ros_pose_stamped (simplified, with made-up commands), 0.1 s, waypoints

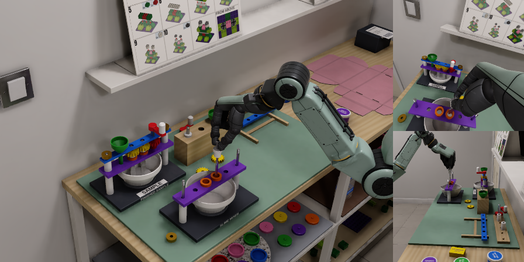R 573 167 224, 17 32 -93, 89 -46 0, 0, tips 20 44 148, 22 67 150, 8 54 76, -13 52 67. Base. Camera 115 1134 1000, 39 -72 -57, -87 -49 3
pose: {position: {x: 0.5731, y: 0.1667, z: 0.2244}, orientation: {x: -0.841, y: -0.511, z: -0.155, w: 0.093}}
gripper: {position: 0.0000}
thumb: {thumb_x: 0.0197, thumb_y: 0.0439, thumb_z: 0.1485}
index: {index_x: 0.0217, index_y: 0.0674, index_z: 0.1503}
middle: {middle_x: 0.0081, middle_y: 0.0545, middle_z: 0.0758}
ring: {ring_x: -0.0134, ring_y: 0.0521, ring_z: 0.0672}
base: {forward: 0.0000, left: 0.0000, turn_left: 0.000}

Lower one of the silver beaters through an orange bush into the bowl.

pose: {position: {x: 0.5731, y: 0.1667, z: 0.2164}, orientation: {x: -0.841, y: -0.510, z: -0.155, w: 0.093}}
thumb: {thumb_x: 0.0229, thumb_y: 0.0568, thumb_z: 0.1445}
index: {index_x: 0.0239, index_y: 0.0553, index_z: 0.1464}
middle: {middle_x: 0.0081, middle_y: 0.0536, middle_z: 0.0763}
ring: {ring_x: -0.0134, ring_y: 0.0522, ring_z: 0.0672}
base: {forward: -0.0001, left: 0.0000, turn_left: 0.000}
